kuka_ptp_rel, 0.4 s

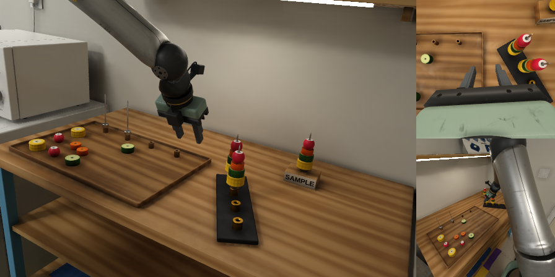R joints 23 34 -29 98 58 46 91, 530 -366 140, 50 3 -87, 6 -100 0, 45. Torso joints 534. Base. Camera -179 -795 454, 82 44 -36, 49 -86 8

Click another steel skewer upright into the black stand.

PTP_REL {A1 -5.81, A2 -2.85, A3 3.57, A4 4.21, A5 -1.05, A6 -2.44, A7 -2.65}
